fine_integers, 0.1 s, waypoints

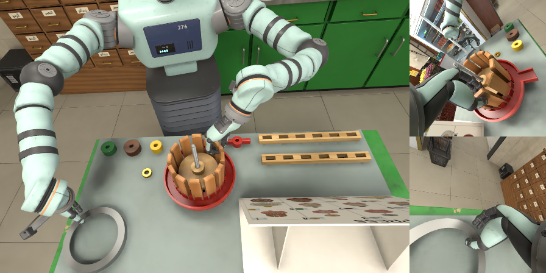R 612 -346 48, 24 17 -96, -78 -55 -29, 31, tips 13 17 105, 20 61 105, 6 61 105. L 534 72 147, 2 1 -100, -38 92 0, 9, tips 13 -26 104, 21 -48 106, 6 -48 105. Base. Camera 892 25 686, -60 2 -80, 15 98 -8
61210,-34622,4814,-25491,13281,-1933,3102,1274,1734,10456,2025,6097,10533,561,6097,10510,53409,7177,14675,-6056,30649,74,917,1281,-2640,10440,2062,-4796,10569,563,-4838,10519,0,0,0

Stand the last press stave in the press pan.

61224,-34559,2981,-25490,13260,-1937,3143,1250,1686,10452,2023,6134,10532,564,6090,10513,53425,7167,14759,-5962,30764,108,1409,1281,-2440,10440,2062,-5101,10569,563,-5168,10540,-7,21,0
